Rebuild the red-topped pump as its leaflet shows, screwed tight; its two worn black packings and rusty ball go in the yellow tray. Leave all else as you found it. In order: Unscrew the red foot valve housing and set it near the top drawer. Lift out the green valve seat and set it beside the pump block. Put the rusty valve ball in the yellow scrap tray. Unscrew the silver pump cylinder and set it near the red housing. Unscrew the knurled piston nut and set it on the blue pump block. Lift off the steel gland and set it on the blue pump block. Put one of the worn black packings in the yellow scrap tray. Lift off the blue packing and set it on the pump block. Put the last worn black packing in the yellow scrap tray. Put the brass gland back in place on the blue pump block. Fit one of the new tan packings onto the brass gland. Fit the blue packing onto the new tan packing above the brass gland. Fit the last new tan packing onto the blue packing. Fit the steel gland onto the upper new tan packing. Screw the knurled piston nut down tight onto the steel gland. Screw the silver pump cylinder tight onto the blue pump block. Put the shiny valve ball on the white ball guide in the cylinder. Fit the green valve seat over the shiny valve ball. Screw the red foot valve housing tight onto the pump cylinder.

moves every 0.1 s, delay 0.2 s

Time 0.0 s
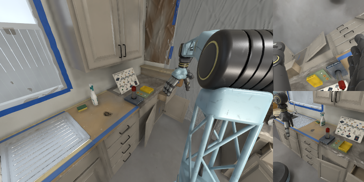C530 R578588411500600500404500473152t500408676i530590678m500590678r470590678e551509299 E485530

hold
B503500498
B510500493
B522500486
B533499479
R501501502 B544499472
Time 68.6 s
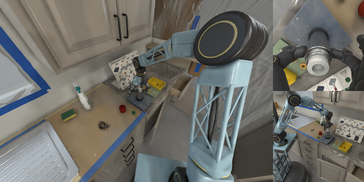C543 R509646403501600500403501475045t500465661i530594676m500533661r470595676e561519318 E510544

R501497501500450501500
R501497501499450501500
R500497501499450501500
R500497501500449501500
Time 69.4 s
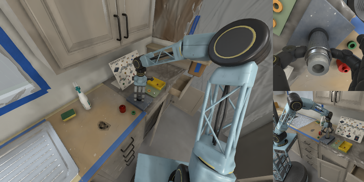C544 R509646403501600501509501400045t500465661i530594676m500533661r470595676e577526325 E510544

R500498499500477500500t500500501m500500499
Rt500500501m500500499
R500499499t500500501m500500499
R500500499500500500500t500496506i500502499m500503502r500502499
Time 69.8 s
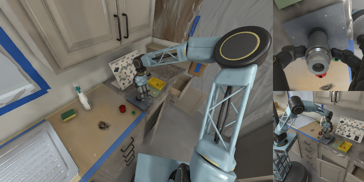C544 R509645403501600500553500415049t500462663i530594676m500535662r470595676e582529327 E510544

Rt500494507i500514493m500508509r500514493
Rt500496505i500517491r500520489
Rt500498501i500516490m500503504r500517490
R500500500499508500500t500501498i500516489m500498500r500514490
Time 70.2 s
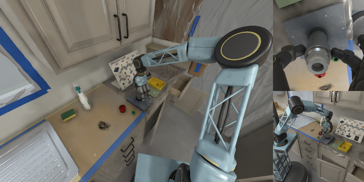C543 R509645403501600500553500415060t500457669i530602673m500541668r470603672e582529327 E510544

R500500500499525500500t500502496i500512491r500511491
R499500500500541500500t500501497i500509493r500509493
R500499500501549500500t500500498i500505496
R500499500500551500500
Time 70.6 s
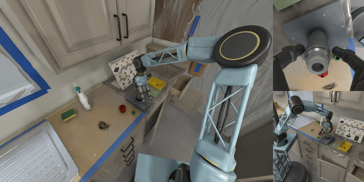C544 R509645403500600499533499406060t500458668i530620660m500541669r470621660e579527326 E510544

R500500500500551500500
R500500500500550499500
R500499500500550499500
R500500500500550500500
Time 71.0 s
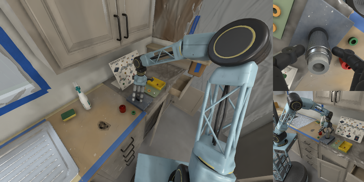C544 R509645403500600500464500407060t500457667i530624657m500541669r470625657e570522321 E510544

R501500501500550500500
R500500500500549500500
R500499500500549500500
R500500500500550500500
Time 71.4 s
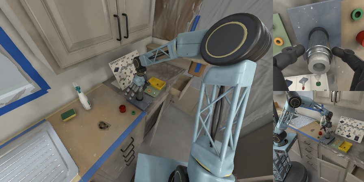C543 R509645403500600500412500452060t500457667i530624657m500541669r470624657e562519318 E510544

R500500500500550500500
R500500500500549500500
R500500500499549500500
R500500500499550499500
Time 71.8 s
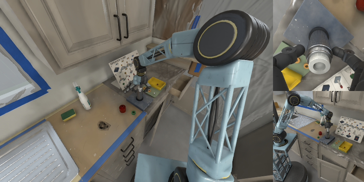C544 R509645403500600500402500519060t500457667i530624657m500541669r470624657e556517315 E510544

R500500500500550499500
R500500500500549499500
R501499499500549500500
R501500500500548500500
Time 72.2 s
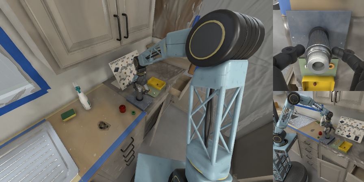C544 R509645403501600500437501578060t500457667i530624657m500541669r470624657e550517313 E510544

R500500500500548500500
R500500499500547500500
R501500500500547499500
R500500500500548499500
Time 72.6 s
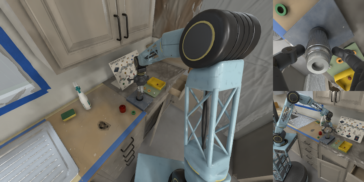C543 R509645403500600499499501600060t500457667i530624657m500541669r470624657e545516312 E510544

R500500500500548499500
R500500500500548500500
R500500499500547500500
R500500499500547500500
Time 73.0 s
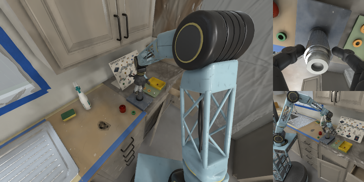C544 R509645403501600499561500579060t500457667i530624657m500541669r470624657e540516310 E510544

R500500500500547499500
R501500500500548499500e491500497
R500500500500548499500
R500500500500548500500
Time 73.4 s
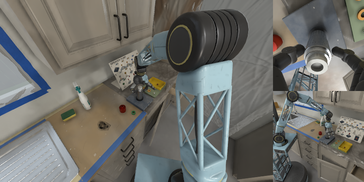C543 R509645403500600500597500524060t500457667i530624657m500541669r470624657e535516308 E510544

R500500500500547500500
R500500500500547499500
R500500500500547499500
R500500499500548500500t500502497m500497496
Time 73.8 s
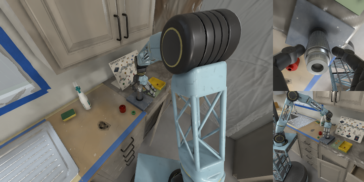C543 R509645403500600500591500459060t500457667i530624657m500541669r470624657e530516307 E510544

R500500499500547500500t500505493m500495492
R500500500500541500500m500495493
R500500500500525499500t500503495m500496495
Rt500499503m500496498
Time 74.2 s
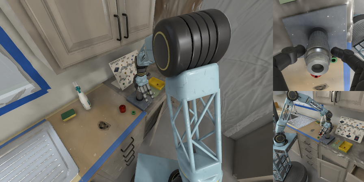C543 R509645403500600500547500412052t500461663i530624657m500536663r470624657e525517305 E510544

Rt500503504i500499501m500490497r500498502
Rt500515500i500496503m500477491r500495505
Rt500526493i500492506m500466483r500493506
R500499501500487500500t500526491i500493506m500465482r500492507
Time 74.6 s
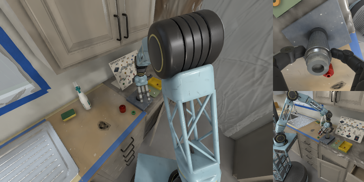C543 R509645403501600500534500406048t500461663i530624658m500533661r470624658e524517305 E510544

R500499500500469500500t500526488i500492506m500463478r500492506
R501499500499456500500t500525483i500492506m500463479r500492506
R501499500499453500500i500492506r500494504
R501498500499452500500i500492505r500498501
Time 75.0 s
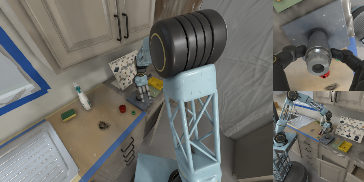C544 R509645403500600501557500418045t500464663i530614666m500532660r470612667e527516306 E510544

R500497500500452501500
R500497500500452501500
R501497499500452501500i500495502m500464481
R501497499500452501500i500494503
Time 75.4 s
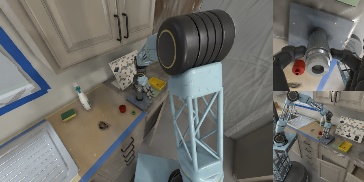C544 R509646403501600499596499471045t500463661i530605672m500532660r470604673e532516308 E510544

R501497499500453502500i500494503r500505497
R501497499500453502500i500494503
R501497499500452501500
R501497499500452501500
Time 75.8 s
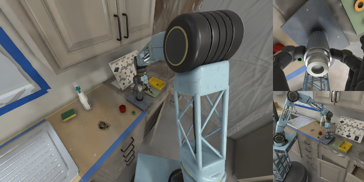C544 R509646403501600500593499536045t500463661i530599675m500532660r470605672e537516309 E510544

R501497499500452502500
R502497499499452502500
R502497499499452501500
R502497499499453501500
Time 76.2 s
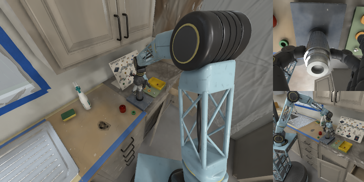C544 R509646403501600500550499586045t500463661i530596676m500532660r470608670e542516310 E510544

R502497499499453501500
R502497499499452501500
R503496499499452501500i500499500m500465482
R503496499499452501500
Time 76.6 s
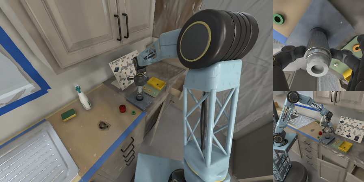C544 R508646403501600501486499599045t500463661i530596676m500532660r470608670e547516312 E510544

R503496500499453500500
R503496500499452500500
R503496500499451500500
R503496500499450500500
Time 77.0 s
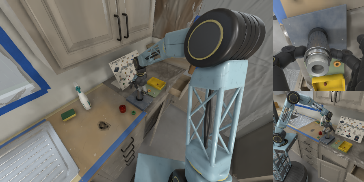C544 R508646403500600501428500569045t500463661i530594676m500532660r470608670e552517314 E510544

R503496501499451500500
R503495501500451500500e519505507
R502495501500450500500
R502494501500450499500
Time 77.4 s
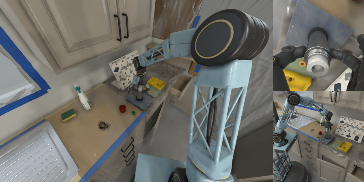C544 R508646403500600500400500507045t500463661i530595676m500532660r470608670e559518316 E510544

R502494501500450499500
R502493501500450500500
R502493501501450500500
R501492501501451500500
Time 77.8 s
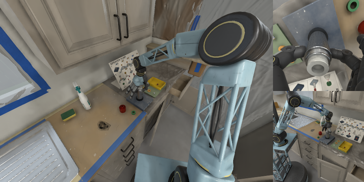C544 R509645403500600499419500441045t500463661i530595676m500532660r470608670e566520319 E510544

R501492501501451500500
R501492501501450500500t500525487m500463479
R501491501501450500500
R501491501501451500500
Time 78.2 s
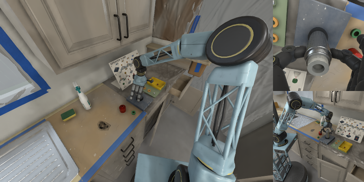C544 R509645403500600499475499403045t500464661i530595676m500532661r470608670e574523322 E510544

R501491501501452500500
R500495499500459500500
R499495499500477500500
hold
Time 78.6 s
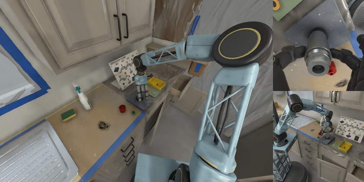C543 R509643403501600500541500409045t500464661i530595676m500532660r470608670e581528326 E510544

hold
hold
R500493500
R500486500
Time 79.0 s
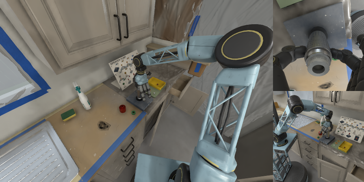C543 R509643403501600500552500415045t500464661i530595676m500532660r470608670e582528326 E510544

R500475500500500501500
R501467500
R501459499
R500456498500501500500
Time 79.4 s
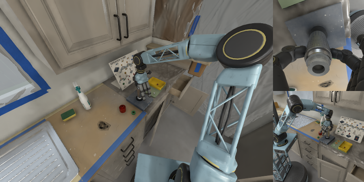C544 R509637403500600500552500415045t500464661i530595676m500532660r470608670e582525323 E510544

R496459496500507500500
R493467491500515500500
R487477482500527500500
R482486475499538500500
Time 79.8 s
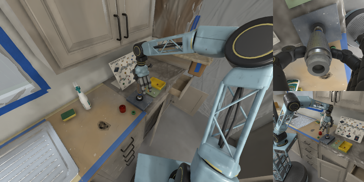C544 R508622402500600500547500412045t500464661i530595676m500532660r470608670e580520316 E510544

R479493471499544499500
R480497472499545499500
R481498472500545500500
R481497472500544500500
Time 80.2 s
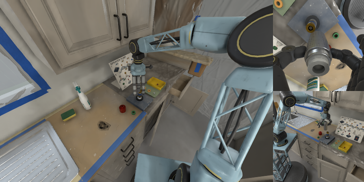C544 R501617392500600500496500400045t500464661i530595676m500532660r470608670e570513306 E510544

R480497472500543500500
R480502473499542500500
R482507474499542500500
R483513474499541500500
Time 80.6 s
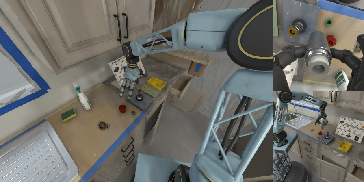C544 R493618382500600500440500420045t500464661i530595676m500532660r470608670e561508296 E510544

R482519475500540500500
R482524475500539500500
R483527475500538500500
R484527476500538500500
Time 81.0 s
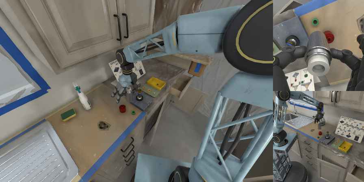C543 R486625371500600500406500466045t500464661i530595676m500532660r470608670e555507293 E510544

R484527476500537500500
R483528477500537500500
R483529476500537500500
R483528476500537500500
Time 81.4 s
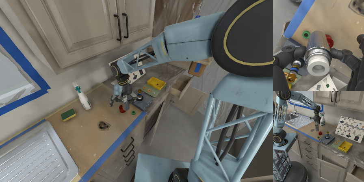C544 R479637362500600500402500517045t500464661i530595676m500532660r470608670e549507293 E510544

R484528476500537501500
R484530477500536501500
R486531479500533500500
R490524485500523500500
